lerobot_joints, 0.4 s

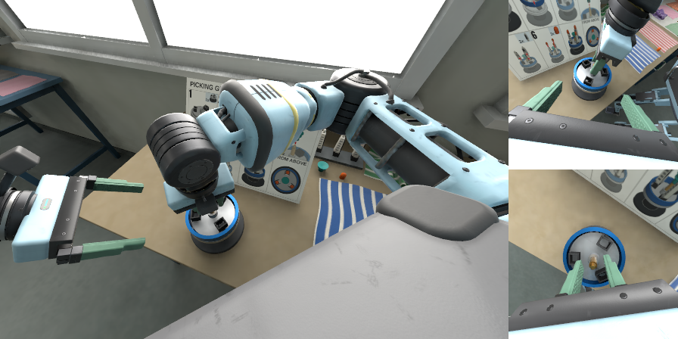R joints 119 18 -87 118 81 -95 100, 409 -18 925, 18 0 -98, -1 -100 0, 38. L joints 119 62 -89 126 120 -46 -39, 411 107 989, -1 -78 -62, -100 2 0, 108. Torso joints 381. Base. Head -25 50. Camera 194 -32 1279, 58 -27 -77, -42 -91 0
{"right_j1.pos": 118.8, "right_j2.pos": 17.8, "right_j3.pos": -86.6, "right_j4.pos": 117.9, "right_j5.pos": 81.1, "right_j6.pos": -94.9, "right_j7.pos": 99.8, "right_grip.pos": 34, "left_j1.pos": 119.4, "left_j2.pos": 62.1, "left_j3.pos": -89.4, "left_j4.pos": 125.8, "left_j5.pos": 120.5, "left_j6.pos": -46.3, "left_j7.pos": -39.2, "left_grip.pos": 99, "t1.pos": 381.0, "forward.pos": 0.0, "left.pos": 0.0, "turn_left.pos": 0.0, "pan.pos": -24.9, "tilt.pos": 50.1}

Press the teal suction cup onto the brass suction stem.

{"right_j1.pos": 123.2, "right_j2.pos": 21.1, "right_j3.pos": -82.2, "right_j4.pos": 120.6, "right_j5.pos": 87.8, "right_j6.pos": -97.6, "right_j7.pos": 98.4, "right_grip.pos": 38, "left_j1.pos": 119.2, "left_j2.pos": 62.0, "left_j3.pos": -89.6, "left_j4.pos": 125.8, "left_j5.pos": 120.3, "left_j6.pos": -46.2, "left_j7.pos": -39.3, "left_grip.pos": 99, "t1.pos": 382.5, "forward.pos": 0.0, "left.pos": 0.0, "turn_left.pos": 0.0, "pan.pos": -24.8, "tilt.pos": 50.1}
